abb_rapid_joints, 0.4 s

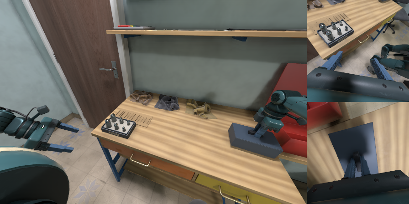R joints 84 29 -89 39 88 -85 -76, 626 -331 876, 0 -1 -100, -100 6 0, 15. L joints -3 134 -65 116 30 49 -147, 265 445 928, 44 -55 -71, -78 -62 -1, 90. Torso joints 365. Base. Head 20 34. Camera 113 30 1311, 77 28 -57, 34 -94 0
T_ROB_R: MoveAbsJ [84.0,29.2,-88.7,39.4,87.7,-85.2,-76.2], vmax, fine, tool0;
T_ROB_R: g_MoveTo 15.5;
T_ROB_L: MoveAbsJ [-2.5,133.8,-65.2,115.9,30.4,49.1,-146.7], vmax, fine, tool0;
T_ROB_L: g_MoveTo 89.9;
Set_torso [365.4];
Set_base [0.0,0.0,0.0];
Set_head [20.1,34.4];

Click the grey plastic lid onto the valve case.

T_ROB_R: MoveAbsJ [89.7,35.7,-91.3,58.9,90.2,-88.9,-64.0], vmax, fine, tool0;
T_ROB_R: g_MoveTo 0.3;
T_ROB_L: MoveAbsJ [-2.4,134.6,-65.3,116.1,30.4,49.6,-146.4], vmax, fine, tool0;
Set_torso [361.2];
Set_base [-0.2,0.1,0.0];
